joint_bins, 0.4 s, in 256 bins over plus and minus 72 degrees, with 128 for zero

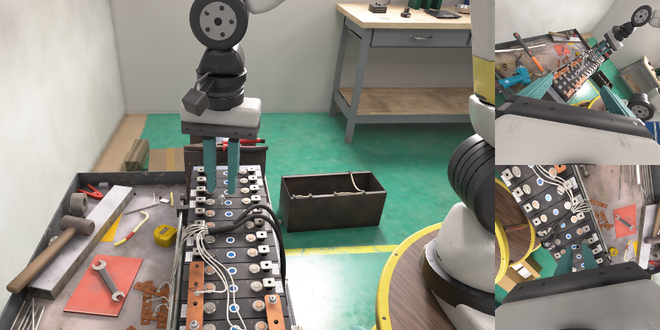R joints 28 5 -1 118 -10 52 96, 423 -373 1026, 0 0 -100, 88 -48 0, 22. L joints 8 14 -3 105 46 80 90, 520 56 1165, -6 -82 -57, -89 -22 41, 110. Camera 583 140 1392, -31 -79 -52, -94 35 3

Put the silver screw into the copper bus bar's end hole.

128 130 128 130 127 123 129 50 128 128 128 128 128 128 128 255
